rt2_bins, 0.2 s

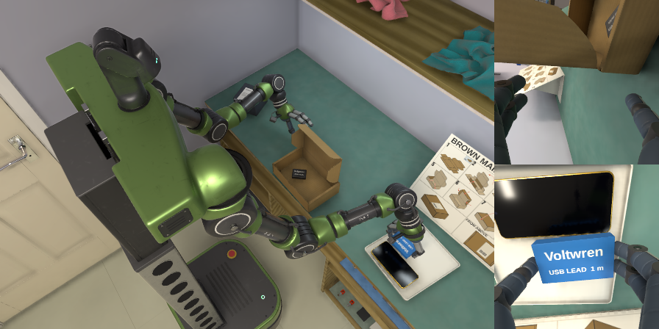R 585 -427 822, 3 -1 -100, 4 100 -1, 81, tips 0 -51 145, 12 47 146, -12 47 147. L 609 138 869, 4 -94 -33, -10 32 -94, 116, tips 0 67 146, 12 -66 146, -12 -66 146. Base. Camera -48 -636 2121, 25 52 -82, 82 -57 -11

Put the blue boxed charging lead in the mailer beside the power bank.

0 111 160 134 127 126 133 122 128 128 128 128 128 128 128 128 128 128 128 128 128 128 128 21 128 128 128 128 128 128 128 128 128 128 128 128
